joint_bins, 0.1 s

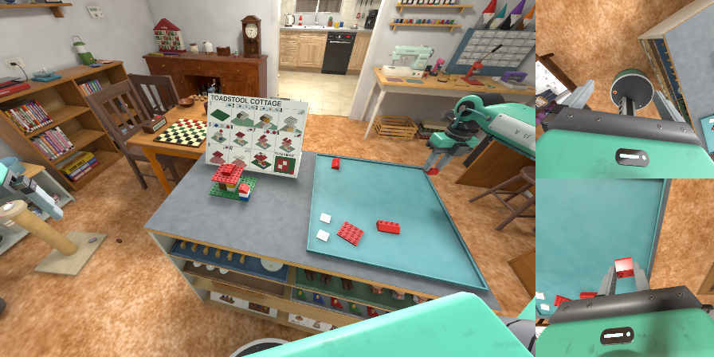R joints 109 83 -109 80 -88 90 11, 510 -683 136, 0 0 -100, -23 -97 0, 31. L joints 112 77 -89 124 108 -106 72, 416 378 265, -1 0 -100, 39 -92 -1, 110. Torso joints 625. Base. Camera 134 -19 561, 71 -16 -68, -22 -98 0

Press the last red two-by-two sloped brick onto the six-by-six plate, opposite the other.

129 125 128 140 129 127 120 0 128 128 128 128 128 128 128 255 129 128 128 128
